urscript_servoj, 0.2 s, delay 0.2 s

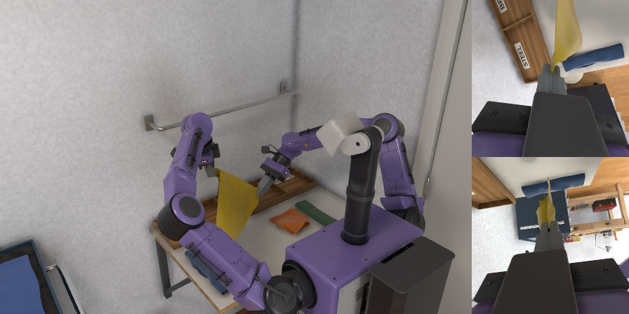R joints 149 21 25 96 37 -63 104, 517 -57 235, -1 73 -69, -100 -3 -1, 2. L joints 137 32 68 77 -17 -100 -49, 556 117 356, 20 -30 -93, -82 47 -33, 2. Torso joints 679. Base. Camera -462 694 1001, 74 -49 -45, -57 -82 -3
servoj([2.5993, 0.3744, 0.4312, 1.6754, 0.6457, -1.1027, 1.8223]) # right
rq_move(250) # right
servoj([2.3842, 0.5504, 1.1785, 1.3379, -0.3044, -1.7368, -0.8503]) # left
rq_move(250) # left
set_torso([0.679])
set_base([0.000, 0.000, 0.0000])

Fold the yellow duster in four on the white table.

servoj([2.8004, 0.2285, 0.3271, 1.7219, 0.5481, -1.1836, 2.0076]) # right
rq_move(255) # right
servoj([2.5209, 0.5346, 1.0526, 1.5303, -0.3271, -1.7403, -0.5508]) # left
rq_move(255) # left
